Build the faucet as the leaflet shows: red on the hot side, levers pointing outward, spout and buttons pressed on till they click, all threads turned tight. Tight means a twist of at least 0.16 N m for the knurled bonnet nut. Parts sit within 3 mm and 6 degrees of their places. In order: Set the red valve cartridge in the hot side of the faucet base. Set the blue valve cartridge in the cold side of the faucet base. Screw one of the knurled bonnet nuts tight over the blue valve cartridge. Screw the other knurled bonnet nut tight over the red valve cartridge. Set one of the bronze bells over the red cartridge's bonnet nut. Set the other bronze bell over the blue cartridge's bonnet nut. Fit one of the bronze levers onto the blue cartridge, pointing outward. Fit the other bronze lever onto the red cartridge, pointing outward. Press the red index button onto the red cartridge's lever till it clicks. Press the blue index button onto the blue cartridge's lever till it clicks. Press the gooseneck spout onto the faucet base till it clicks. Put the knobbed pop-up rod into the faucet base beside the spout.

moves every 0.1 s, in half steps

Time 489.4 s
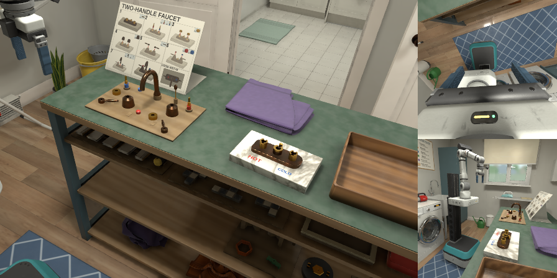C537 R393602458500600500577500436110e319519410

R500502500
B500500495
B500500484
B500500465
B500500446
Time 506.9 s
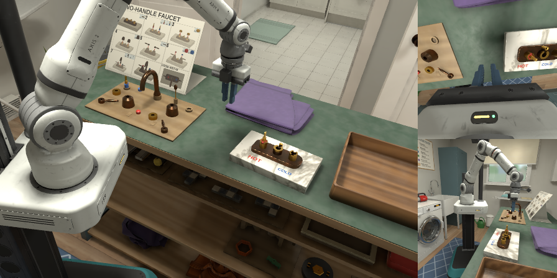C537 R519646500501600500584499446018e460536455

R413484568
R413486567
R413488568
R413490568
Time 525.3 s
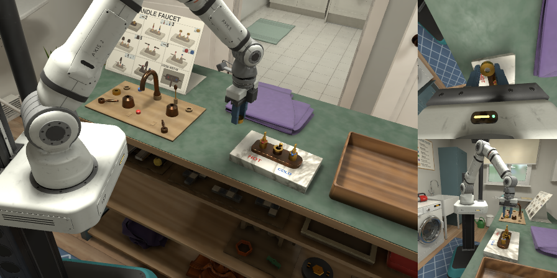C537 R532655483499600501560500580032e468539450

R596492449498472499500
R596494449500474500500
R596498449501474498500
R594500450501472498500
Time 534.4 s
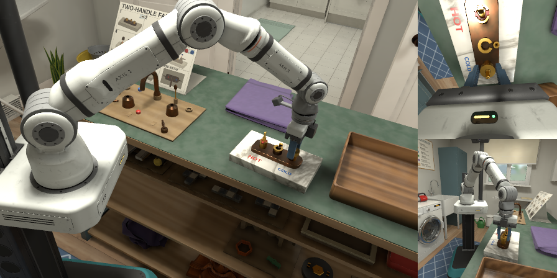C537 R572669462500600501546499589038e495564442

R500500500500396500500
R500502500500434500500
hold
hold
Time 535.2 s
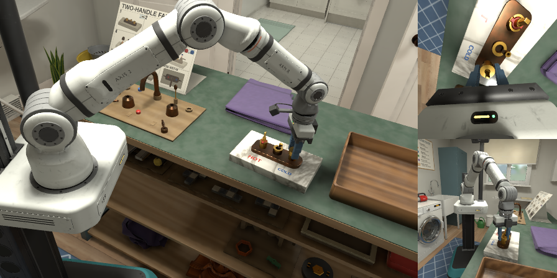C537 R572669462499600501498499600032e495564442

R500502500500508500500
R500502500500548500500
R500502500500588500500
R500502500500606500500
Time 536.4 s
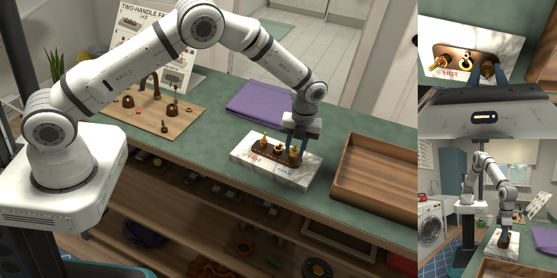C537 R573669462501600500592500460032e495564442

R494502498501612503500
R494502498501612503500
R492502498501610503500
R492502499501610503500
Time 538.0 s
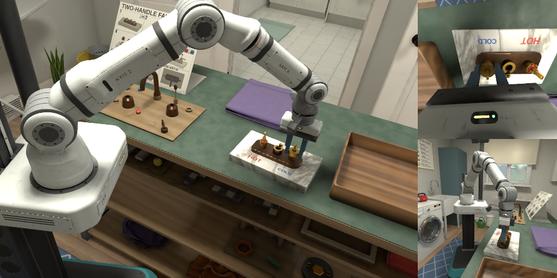C537 R572669461500600500418500557032e495564442

R497502503502604501510
R497502503502564501506
R497500501502522501500
R500500500500504500500
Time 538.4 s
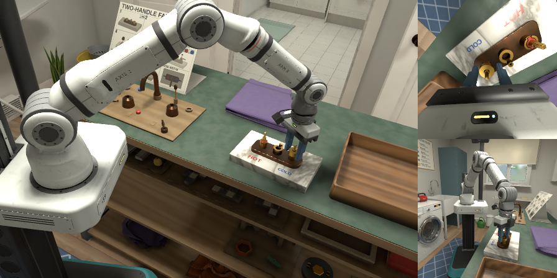C537 R572669462500600501454499589038e495564442

R500502500
hold
hold
hold
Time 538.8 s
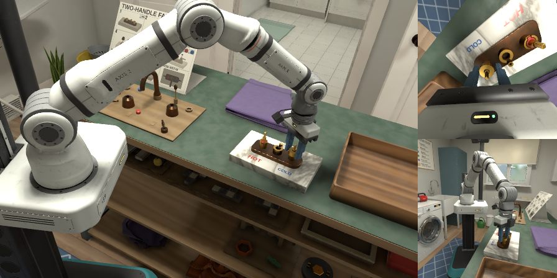C537 R572669462500600500455500589038e495564442

R500502500500454500500
R500502500500408500500
R500502500500390500500
R500502500500390500500
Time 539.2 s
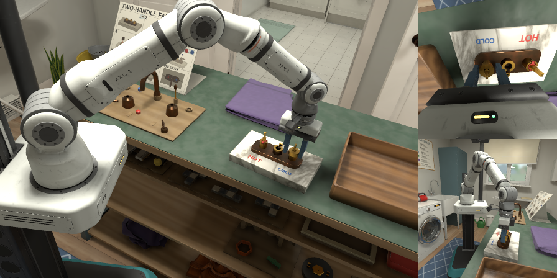C537 R572669462500600501410499544038e495564442

R500502500500390500500
R498502499500390500500
R498502499500388500500
R500500500500388500500
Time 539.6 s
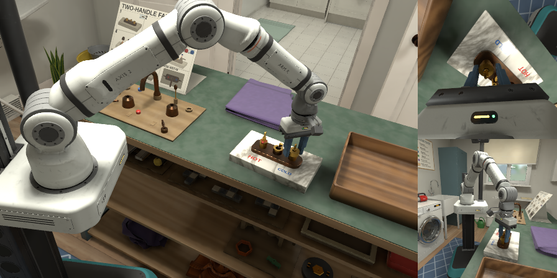C537 R572669462499600500404500472038e495564442

R500500500500390500500
R500502500501390498500
R500502500501390498500
R500502500500390500500
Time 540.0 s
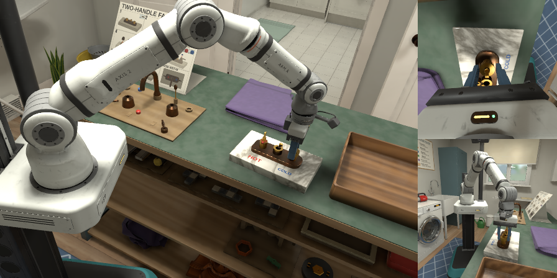C537 R572669462500600501465501406038e495564442

R500502500500390500500
R500502500500390500500
R498502499500390500500
R498502499498388499500
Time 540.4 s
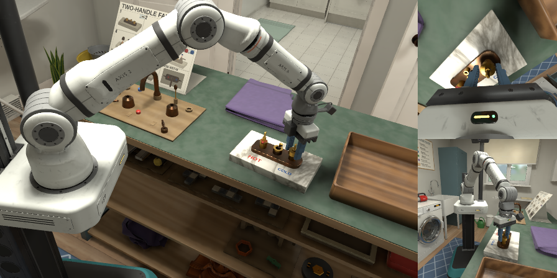C537 R572669462499600501546501411038e495564442

R500502500499388497500
R500500500501390498500
R500502500500390500500
R500502500500390500500
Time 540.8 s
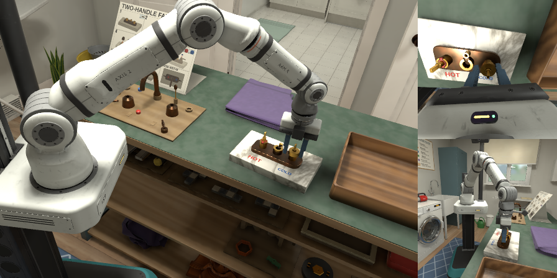C537 R572669462500600501597501474038e495564442

R500502500500390500500
R500502500500390500500
R500502500501390498500
R500502500501390498500
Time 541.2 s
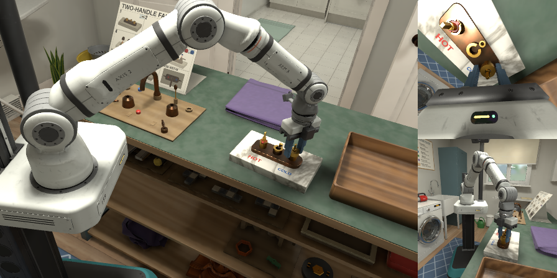C537 R572669462499600501589500545038e495564442

R498500499499390497500
R500502500498390499500
R500502500500388500500
R500502500500396500500
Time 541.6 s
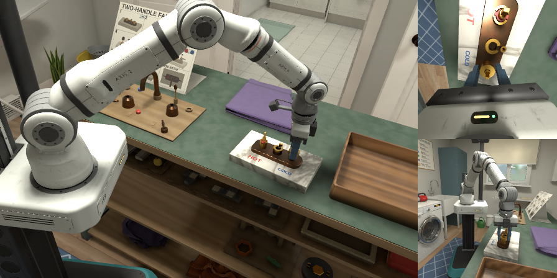C537 R572669462499600501517500599038e495564442

R498502499500436500500
R500502500500478500500
R500502500
R500502500500500500462
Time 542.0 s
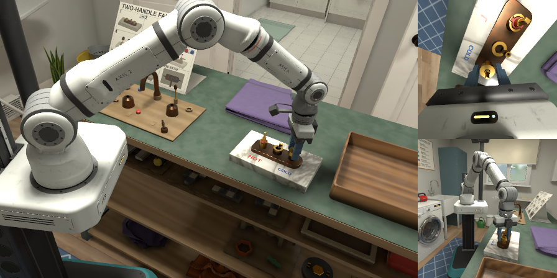C537 R572669462499600500498500600038e495564442

hold
hold
hold
hold
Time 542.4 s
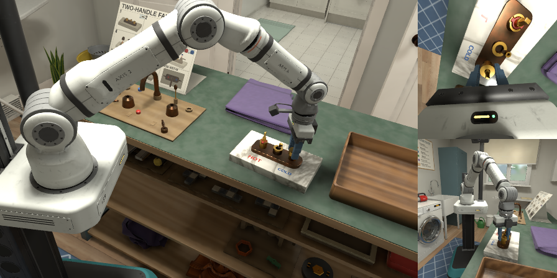C537 R572669462499600500498500600032e495564442

hold
R500502500502508501500
R500502500502546501500
R500502500500588500500
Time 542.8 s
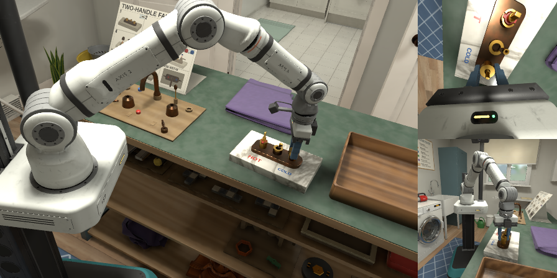C537 R572669462499600500522500598032e495564442

R500502500500608500500
R500502500500610500500
R498502499500610500500
R499502497500610500500
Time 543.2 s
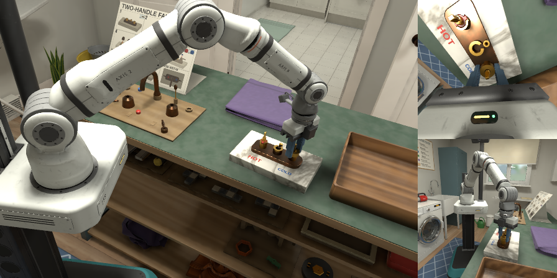C537 R572669462500600500587500550032e495564442

R499502497500610500500
R497502497500612500500
R497502497500612500500
R495502496500610500500
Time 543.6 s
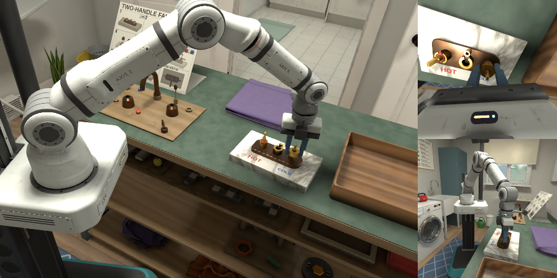C537 R573669462500600500595500469032e495564442

R495502496502610501500
R494502498501610503500
R494502498499610502500
R492502498499612502500
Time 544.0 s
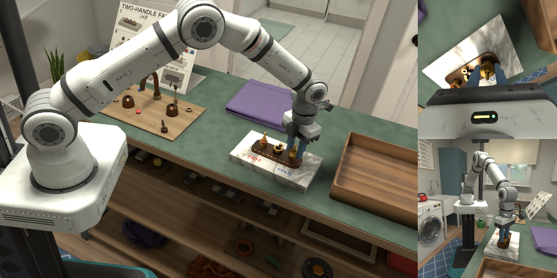C537 R573669462501600500542500409032e495564442

R492502499501612503500
R492502499501610503500
R492502499501610503500
R491502501503610503500
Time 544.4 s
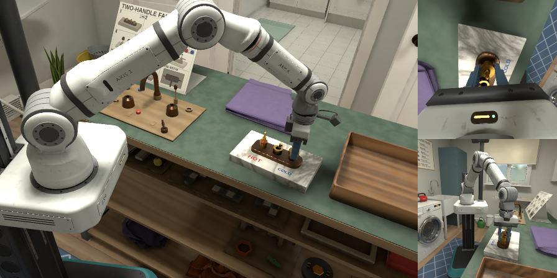C537 R573669461501600500461500408032e495564442

R491502501503610503500
R493502502503610503500
R492502504502610501500
R492502504502612501500
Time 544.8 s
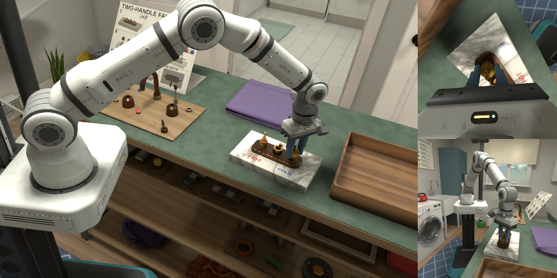C537 R573669461500600500406500467032e495565442

R494502504502612501500
R494502504502610501500
R496502505502610501500
R496502505502610501500
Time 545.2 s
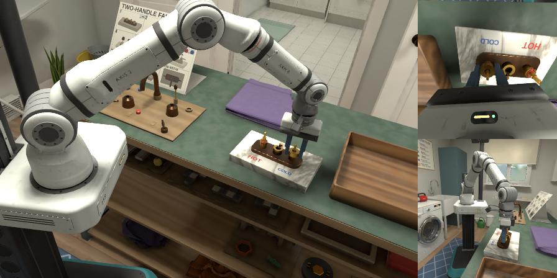C537 R572669461500600500412500548032e495564442

R497502503502610501500
R497502503502602501510
R499502504502564501506
R499502502502524501500
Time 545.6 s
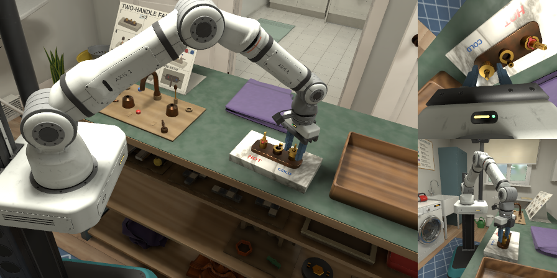C537 R572669462500600501454499589042e495564442

hold
hold
hold
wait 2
R500500500500454500500
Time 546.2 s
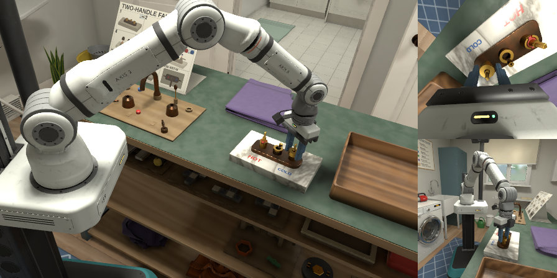C537 R572669462499600501455499589038e495564442

R500500500500408500500
R500502500501390498500
R498504499501388498500
R498502499500390500500
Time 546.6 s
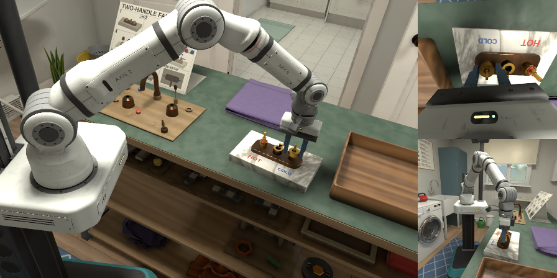C537 R572669462500600501406499534038e495564442

R500500500498390499500
R500502500501390498500
R499502502500390500500
R500502500500390500500
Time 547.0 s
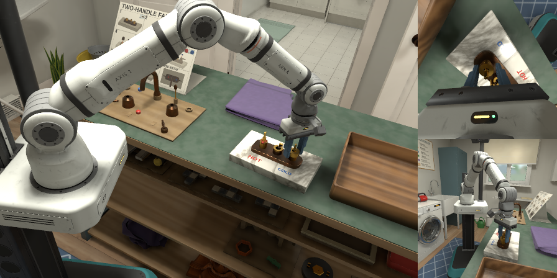C537 R572669462500600501411500453038e495564442

R500502500500388500500
R498502499500388500500
R500500500501390498500
R500502500501390498500
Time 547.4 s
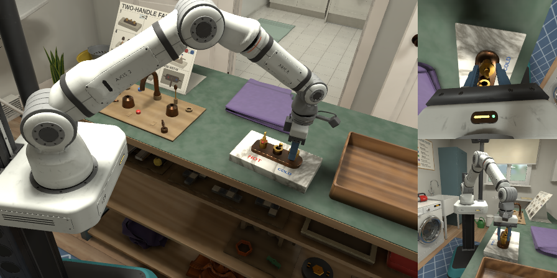C537 R572669462500600501475501403038e495564442

R500502500500390500500
R500502500498390499500
R500502500498390499500
R498502499500390500500
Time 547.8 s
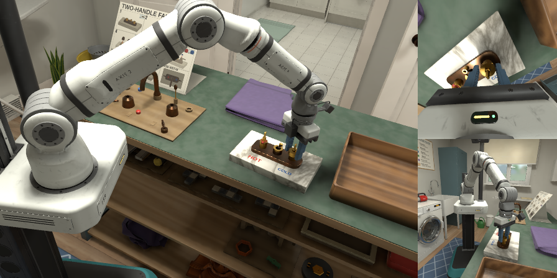C537 R572669462500600500555500416038e495564442

R500502500500390500500
R500502500501390498500
R500502500501388498500
R500500500500390500500
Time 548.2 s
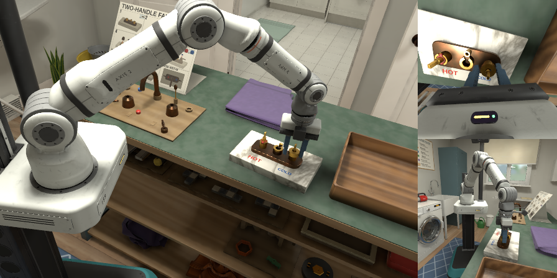C537 R572669462500600501599500485038e495564442

R500502500500390500500
R500502500500390500500
R498502499501390498500
R498502499501390498500
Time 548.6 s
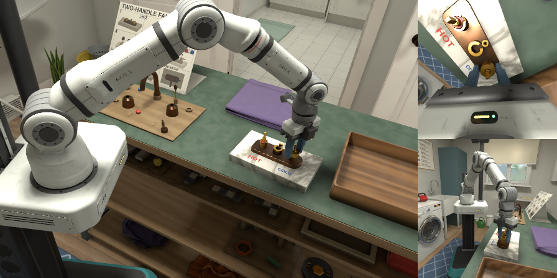C537 R572669462499600501584500554038e495564442

R500502500499388497500
R500502500498388499500
R500502500500398500500
R500502500500436500500
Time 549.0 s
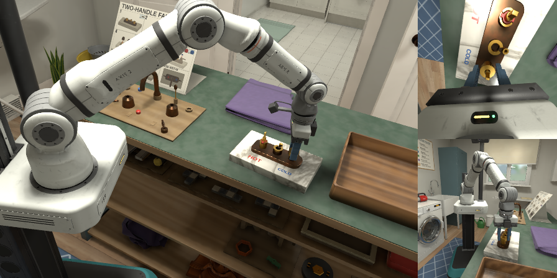C537 R572669462499600500508500600038e495564442

hold
hold
R500500500502500501462
hold
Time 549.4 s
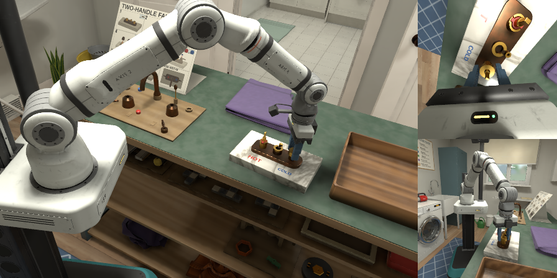C537 R572669462499600501498499600036e495564442

R500502500
hold
R500502500500508500500
R500502500500546500500
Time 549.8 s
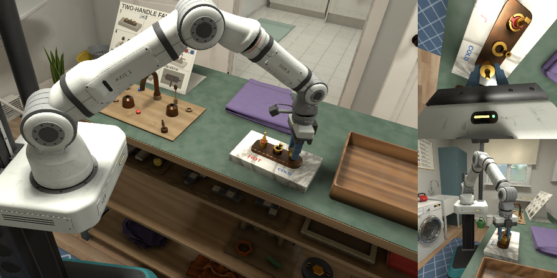C537 R572669462499600501500499600032e495564442

R500502500500588500500
R500502500500608500500
R498502499500610500500
R498502499499610502500
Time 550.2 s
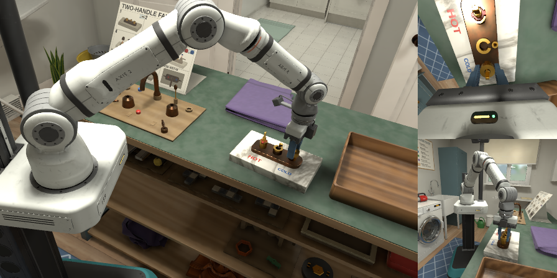C537 R572669462500600501567499574032e495564442

R499502497499610502500
R499502497499610502500
R497502497499612502500
R497502497499612502500
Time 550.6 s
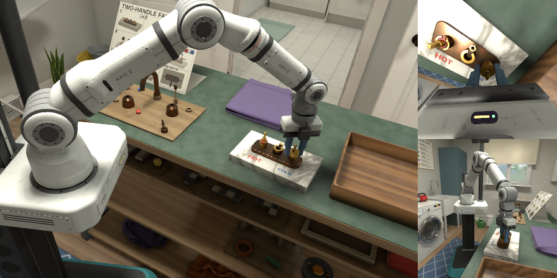C537 R572669462500600501600500500032e495564442

R495502496501610503500
R495502496501610503500
R494502498501610503500
R494502498501610504500
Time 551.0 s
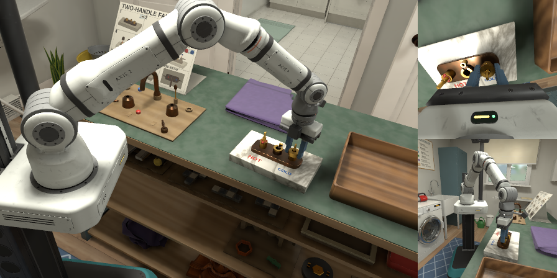C537 R573669462501600501575500434032e495564442

R492502498501612504500
R492502499501612503500
R492502499501610503500
R492502499503610503500
